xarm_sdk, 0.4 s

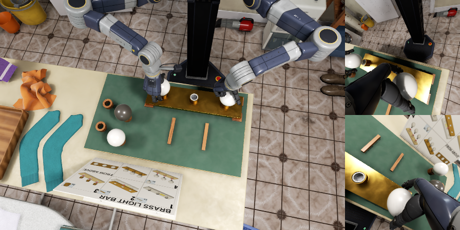R 410 -146 997, -44 5 -90, 89 -10 -45, 96, tips 15 -9 124, 24 103 125, 7 102 125, -10 41 61, -21 39 56. L 422 158 998, 27 32 -91, 60 68 42, 95, tips 15 8 124, 24 -102 125, 7 -102 126, -10 -41 63, -22 -40 57. Base. Camera 840 16 1895, -32 -10 -94, -13 99 -6
right.set_servo_cartesian([409.8, -146.3, 997.4, -153.6, -0.3, 83.5])
right.set_gripper_position(850)
right.move_thumb(15.1, -9.3, 123.9)
right.move_index(24.1, 102.5, 125.2)
right.move_middle(6.6, 102.2, 125.0)
right.move_ring(-10.2, 40.9, 61.4)
right.move_little(-21.4, 38.7, 56.4)
left.set_servo_cartesian([422.2, 157.5, 998.4, 155.2, -0.3, 139.0])
left.set_gripper_position(842)
left.move_thumb(14.7, 7.9, 124.3)
left.move_index(23.5, -102.1, 125.4)
left.move_middle(6.5, -102.3, 125.6)
left.move_ring(-9.8, -41.4, 62.5)
left.move_little(-21.9, -39.7, 56.8)
base.move(0.0, 0.0, 0.0)

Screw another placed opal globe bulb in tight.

right.set_servo_cartesian([408.5, -144.9, 998.2, -154.2, -0.1, 138.1])
right.move_thumb(15.1, -8.8, 123.8)
right.move_index(24.0, 102.4, 125.2)
right.move_middle(6.5, 102.4, 125.0)
right.move_ring(-9.4, 39.4, 64.8)
right.move_little(-21.2, 38.7, 59.9)
left.set_servo_cartesian([423.2, 157.5, 998.1, 155.1, -0.5, 193.6])
left.set_gripper_position(848)
left.move_thumb(14.7, 8.9, 124.3)
left.move_index(23.5, -102.0, 125.4)
left.move_middle(6.5, -103.4, 125.6)
left.move_ring(-9.7, -41.3, 65.9)
left.move_little(-20.8, -39.6, 59.1)
base.move(0.0, -0.1, 0.0)
